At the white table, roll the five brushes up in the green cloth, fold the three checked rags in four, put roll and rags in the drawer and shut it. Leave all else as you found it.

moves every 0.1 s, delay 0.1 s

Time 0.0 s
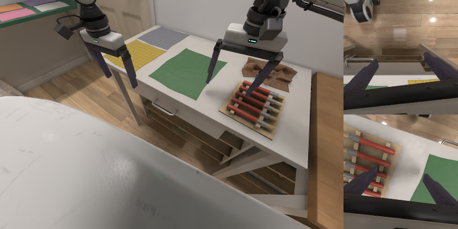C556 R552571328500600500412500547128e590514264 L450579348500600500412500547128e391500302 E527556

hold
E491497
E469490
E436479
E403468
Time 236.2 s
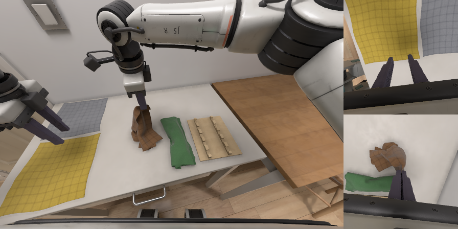C548 R474580333497599516479483596002e548512298 L409584303500600500479500598040e365530244 E500548

R499513512502500500500
R499513512503500501500
R499513512503500501500
R499513512503500501500
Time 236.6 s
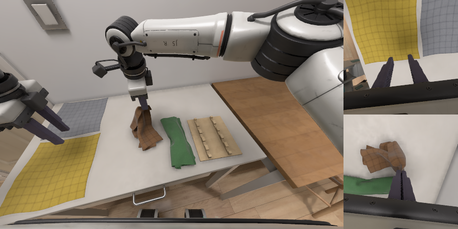C548 R474585338496598520479480596002e547515299 L409584303500600500479500598040e365530244 E500548

R499513512503500501500
R500513512503500500500
R500513512503500500500e498503500
R499513512503500501500
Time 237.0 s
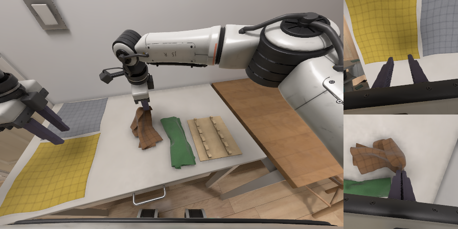C548 R474591343496597523479476595002e546517299 L409584303500600500479500598040e365530244 E500548

R499512512503500501500
R499513512503500501500
R499513512503500501500
R499514512503500501500
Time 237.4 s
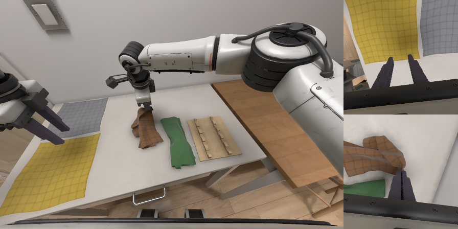C548 R474596348495596528480472594002e545520299 L409584303500600500479500598040e365530244 E500548

R500513512503500501500
R500513513503500501500
R500513512504500501500
R500513512504500501500
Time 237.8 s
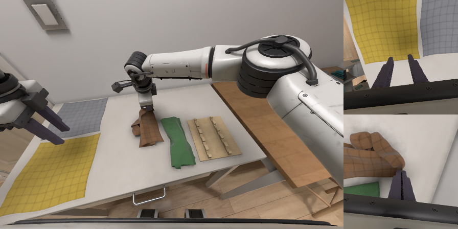C548 R473602354493595532480468593002e544524300 L409584303500600500479500598040e365530244 E500548

R501511510504500501500
R501509508504499501500
R501506505503500500500
R501503503502500500500
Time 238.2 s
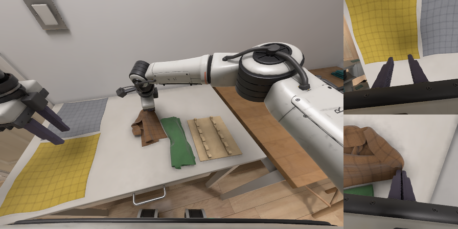C548 R474607358493592537480462590002e544527300 L409584303500600500479500598040e365530244 E500548

hold
hold
hold
L501500500500500500530
L504501500
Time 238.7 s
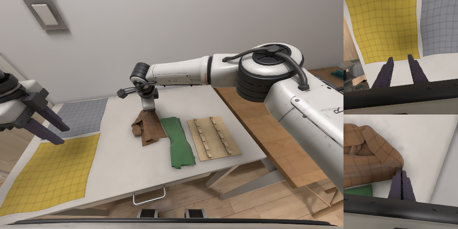C548 R474608358492592538480461590002e545527300 L409584303500600500479500598040e365530244 E500548

L512503501
L519504502
L526506504
L532507504
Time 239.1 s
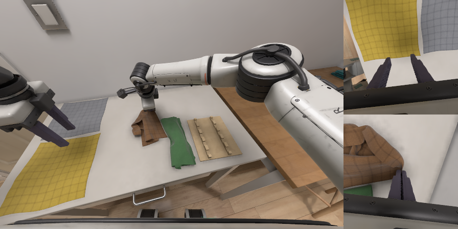C548 R474607358492592538480461590002e545527300 L414585304500600500479500598065e365529247 E500548

L534507504
L534507505500501499500e512491527
L535508505e514491528
L535508505e515493528
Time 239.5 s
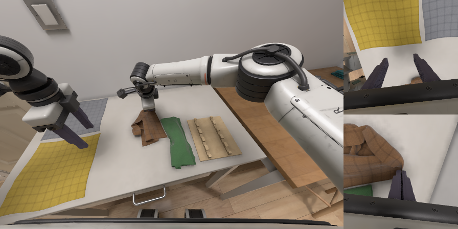C548 R474608358492592538480461590002e545527300 L428589305499600500479500598070e370526259 E500548

L534508504e517495528
L533507504e518495527
L531507504e517496524
L528507503
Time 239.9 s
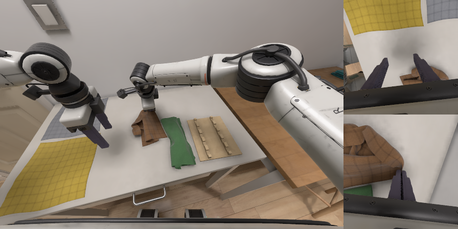C548 R474608358492592538480461590002e545527300 L444592307500600500479500598070e378523272 E500548

L524506502
L521504503
L516504502
L512504501
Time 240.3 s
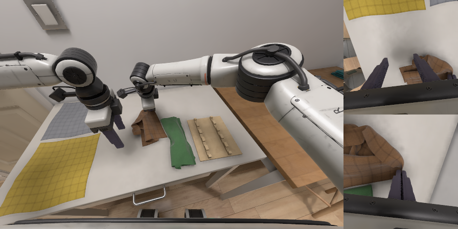C548 R474607358492592538480461590002e545527300 L455595308500600500479500598070e385522280 E500548

L508502501
L504500501
hold
hold
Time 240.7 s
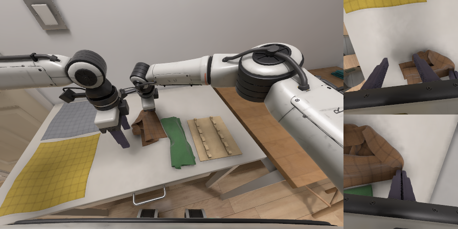C548 R474607358492592538480461590002e545527300 L459596309500600500479500598070e388522283 E500548

R500500500500500500538
hold
hold
hold
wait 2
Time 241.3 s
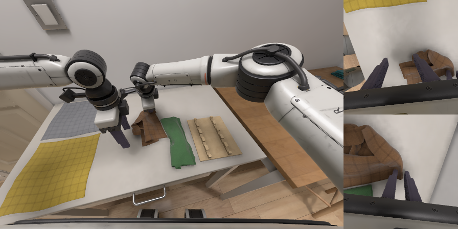C548 R474607358492592538480461590029e545527300 L459596309500600500479500598070e388522283 E500548

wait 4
R500499500 L499500500500500500492
R500497500 L497500500
R501493498498500500500 L491499499
R502488496497501500500 L485498498499500500492
